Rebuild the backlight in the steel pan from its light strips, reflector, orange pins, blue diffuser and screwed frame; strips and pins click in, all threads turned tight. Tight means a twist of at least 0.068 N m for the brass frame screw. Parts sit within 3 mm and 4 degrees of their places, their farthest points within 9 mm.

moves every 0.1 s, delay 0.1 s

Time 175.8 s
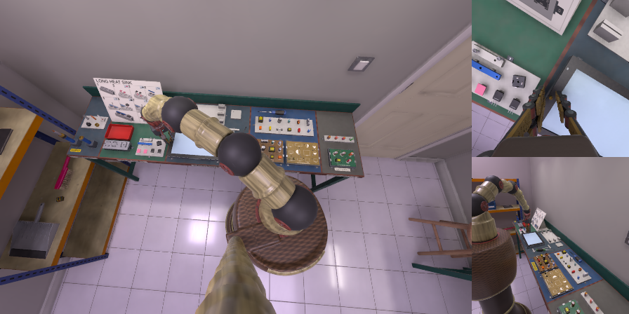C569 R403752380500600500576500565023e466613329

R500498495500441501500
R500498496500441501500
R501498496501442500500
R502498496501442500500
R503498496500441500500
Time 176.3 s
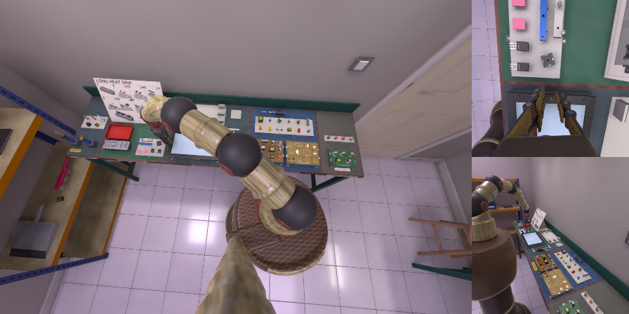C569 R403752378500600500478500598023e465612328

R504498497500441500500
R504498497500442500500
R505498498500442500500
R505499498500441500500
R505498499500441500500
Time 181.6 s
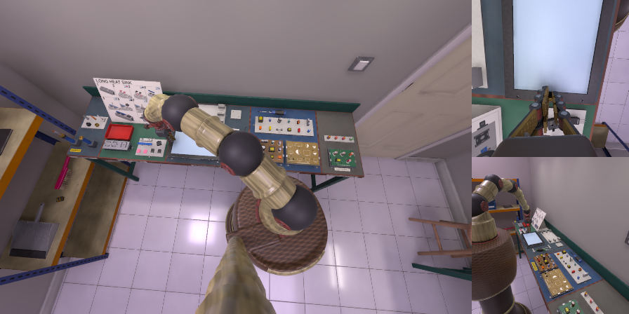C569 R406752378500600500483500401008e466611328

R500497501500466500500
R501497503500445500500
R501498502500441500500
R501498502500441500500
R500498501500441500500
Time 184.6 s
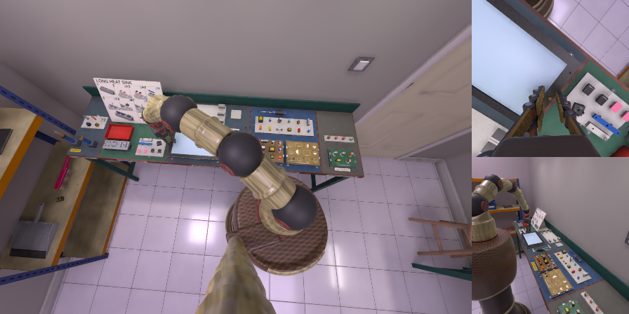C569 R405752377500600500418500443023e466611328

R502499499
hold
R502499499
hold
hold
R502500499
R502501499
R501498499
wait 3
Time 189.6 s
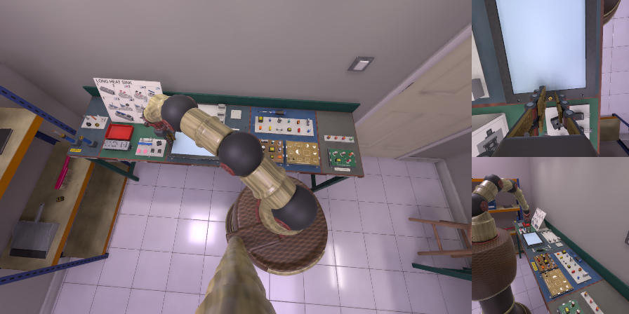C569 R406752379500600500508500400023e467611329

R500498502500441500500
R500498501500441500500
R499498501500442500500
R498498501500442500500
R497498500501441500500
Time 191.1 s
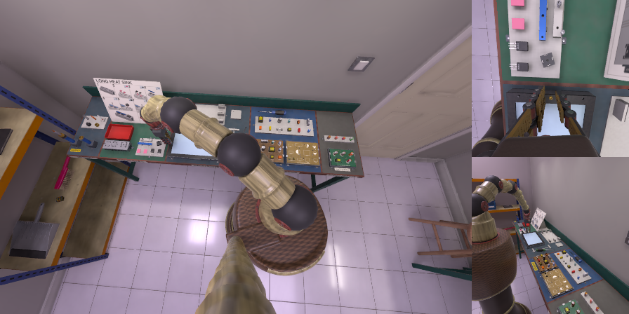C569 R403752378500600500478501597023e465612328

R504498497501442500500
R503498497501442500500
R504498497500441500500
R505498498500441500500
R505498500500442500500
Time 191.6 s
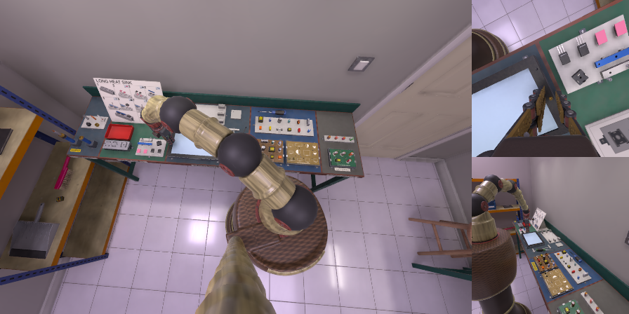C569 R404752377500600500403500524023e466611328

R505498500500442500500
R505498500500445500500
R503498500500466501500
R502498499500488501500
hold
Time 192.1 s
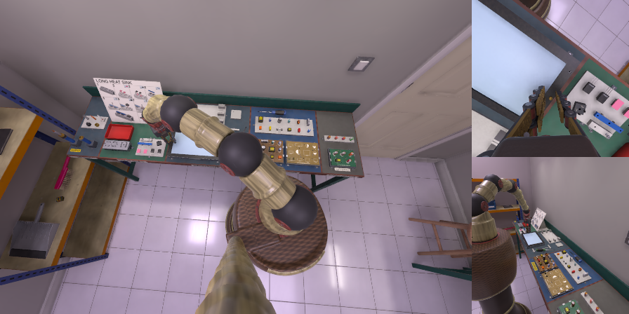C569 R406752377500600500417500444023e466610328

hold
R501498499
R501499499
R501500499
hold
R501498499
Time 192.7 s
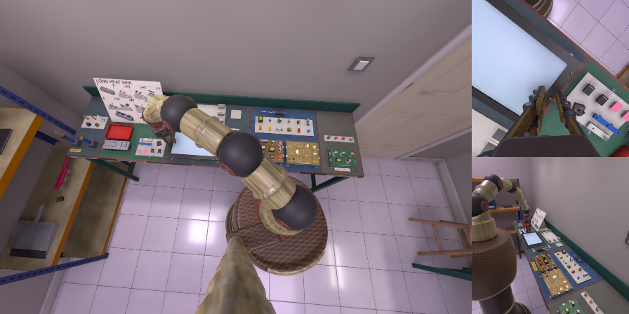C569 R405752377500600500418500443023e466611328

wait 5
R501498499500500500490
R501498499500501500490
R502498499500501500490
hold
hold
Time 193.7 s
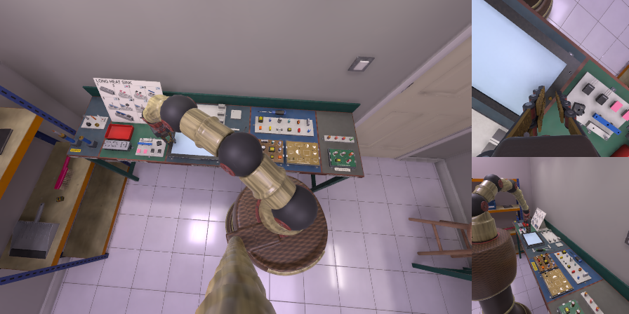C569 R406752377500600500417500444023e466610328

R501498499500504500479
R499498499500524500500
R498498498500545500500
R498499498500555500500
R498499499500558500500
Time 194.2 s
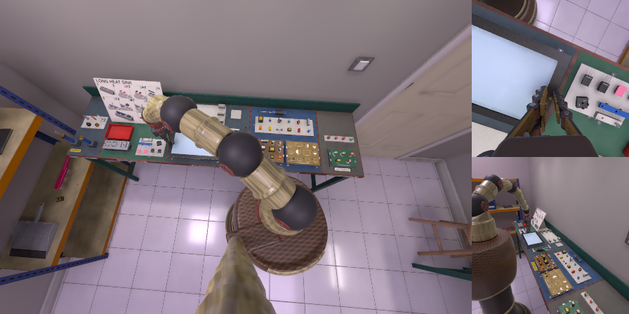C569 R405752377500600500401500486010e466611327

R498498500500559500500
R498498501500559501500
R499498501500558501500
R499498502500558500500
R500498502500559500500
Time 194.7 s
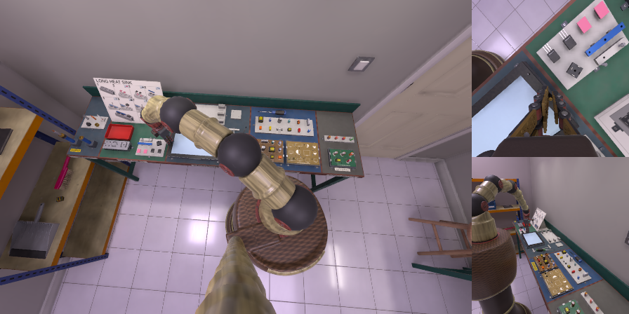C569 R403752378500600500442500581007e465613328

R501498502500559500500
R502498502500558500500
R502498502500558500500
R503498502500559500500
R504498501500559500500
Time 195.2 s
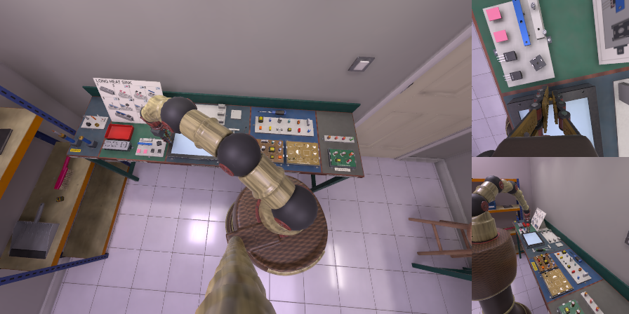C569 R403752379500600500546500589007e466613328

R504498501500558500500
R505498500500558500500
R505498499500559500500
R505498499500559500500
R505498498500558500500
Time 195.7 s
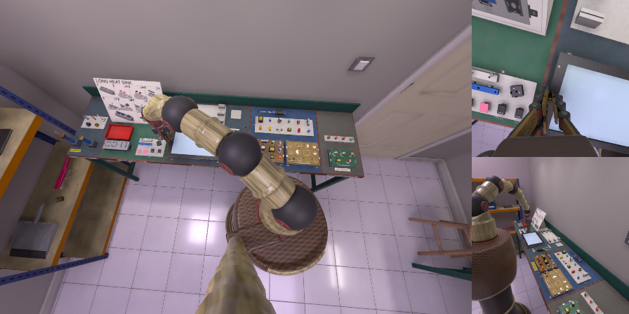C569 R404752380500600500600500499007e466613329

R505498497500558500500
R504498496500559500500
R504498496500559500500
R503499495500558501500
R502499495500558501515
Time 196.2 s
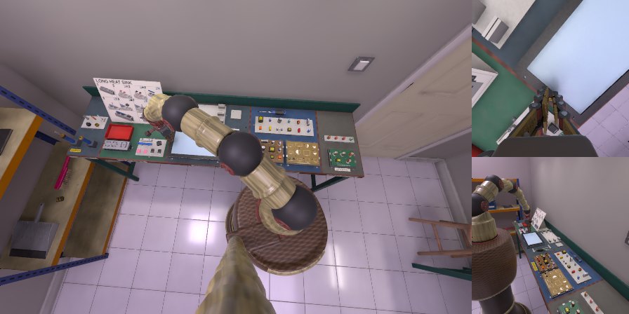C569 R406752379501600500545500411007e467611329

R501499495499558500500
R500498495499551500500
R500497498500510500500
R501497502500466500500
R502497503500445500500
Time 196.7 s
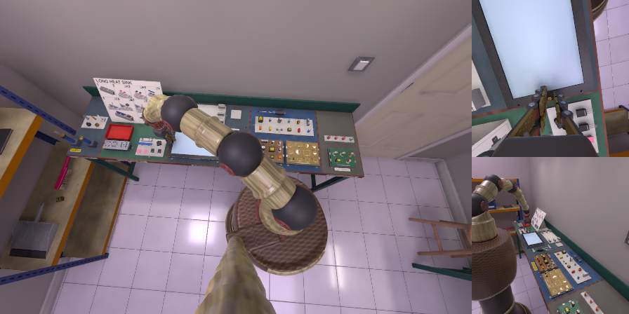C569 R406752378501600500487500401022e466611329

R501498503500442501500
R499498502500442501500
R499498502500441500500
R499498501501441500500
R498498501500441500500
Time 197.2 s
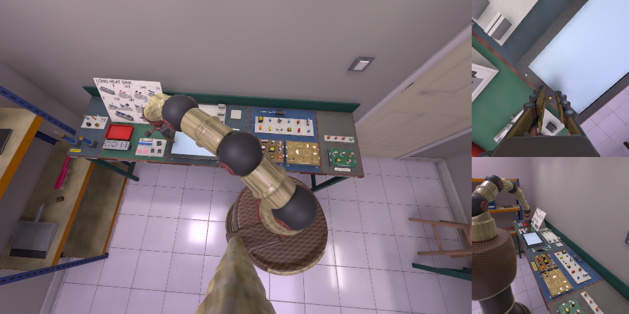C569 R405752380500600500582500442022e466612329

R498498500500441500500
R498498500500442500500
R498497498500442501500
R498498497500441501500
R499498497501441500500
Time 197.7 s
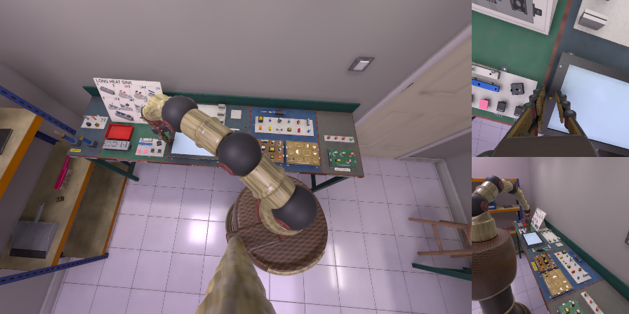C569 R404752380500600500589500546022e466613329

R499498497501442500500
R500498496500442500500
R501498496500442500500
R502498496500441500500
R502498496500441500500
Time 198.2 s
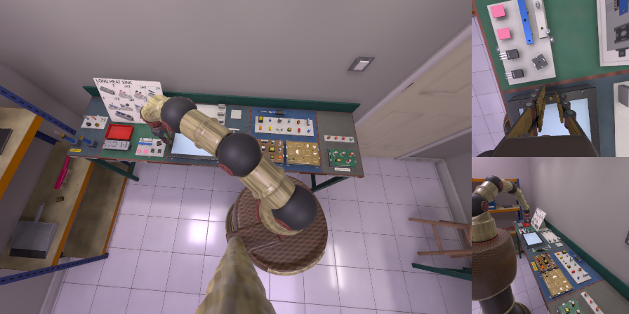C569 R403752379500600500500500600022e465613328

R502498496500442500500
R503498496500442501500
R504498497500441501500
R505498498501441500500
R505498499501442500500
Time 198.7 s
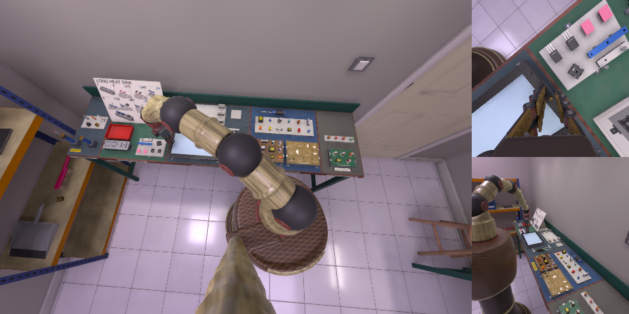C569 R404752377500600499411500545022e466611328

R505498499500442500500
R505498499500441500500
R504498500500445500500
R503498500500466500500
R502498499500488500500
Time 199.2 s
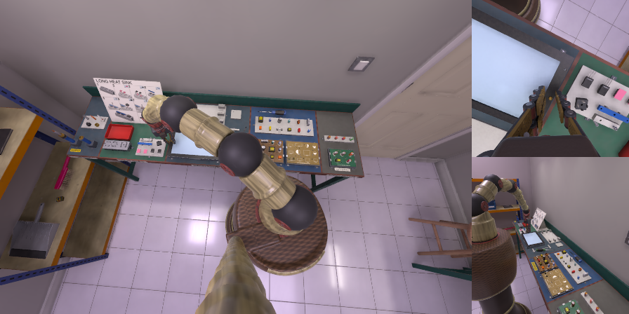C569 R405752377501600500415500447022e466611328

hold
hold
hold
R502499500
R502500500
hold
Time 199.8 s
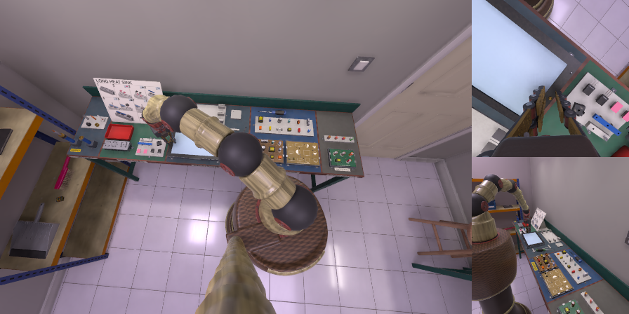C569 R405752377501600500418500443022e466611328

R501498499
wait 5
R501498499500501501478
hold
hold
hold
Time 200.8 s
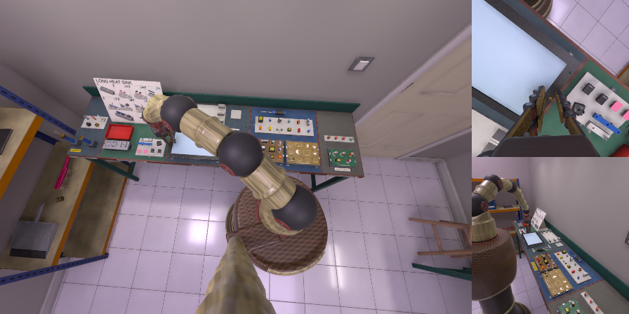C569 R405752377500600500417500444021e466611328

hold
R501498499500504500500
R500498499500524500500
R499498498500545500500
R498498498500555500500
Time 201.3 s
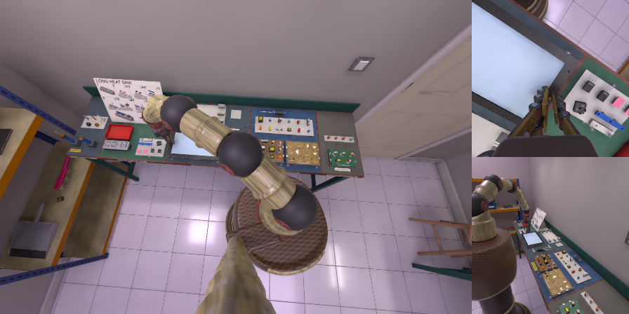C569 R405752377500600500406500466007e466611328

R498498499500558500500
R498498500500559500500
R498498500500559501500
R499498501500558501500
R499498502500558500500
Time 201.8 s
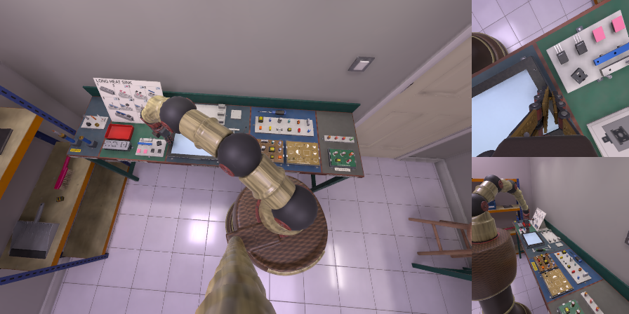C569 R403752377500600500426500567007e465612327

R500498502500559500500
R501498502500559501500
R501498503500558501500
R502499503500558500500
R503499502500559500500
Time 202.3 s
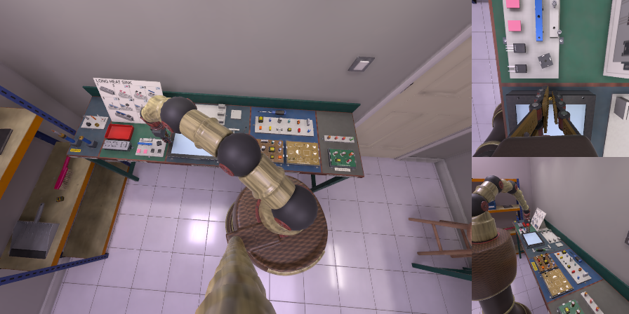C569 R403752379500600500525500597007e465613328

R504499502500559500500
R504499501500558500500
R505499501500558500500
R505499500500559500500
R505499499500559500500
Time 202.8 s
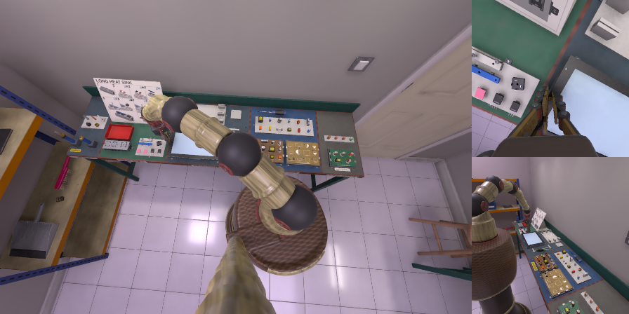C569 R404752381500600500598500522007e466613329

R505499498500558500500
R505499498500558501500
R504499497500559500500
R504499496500559500500
R503499496500558500500
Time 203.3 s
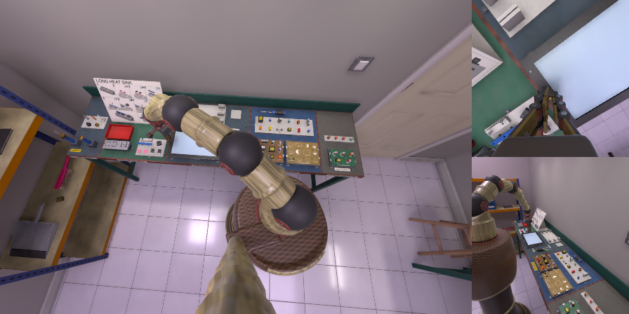C569 R406752380500600500563500423007e466612329

R502499496500558500513
R502499495500559500500
R501499496500551500500
R501498499500510500500
R501497501500466501500
